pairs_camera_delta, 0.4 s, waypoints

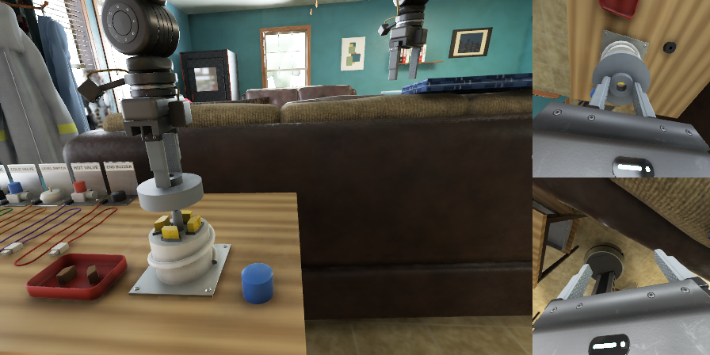R 400 -298 770, 5 94 33, 77 -25 59, 110. L -156 -5 425, 5 94 34, 6 -34 94, 39. Camera 311, -5 -94 -33

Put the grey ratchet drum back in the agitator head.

R: position x=+0 y=+0 z=+0 | L: position x=+2 y=+29 z=+11 grip=-39
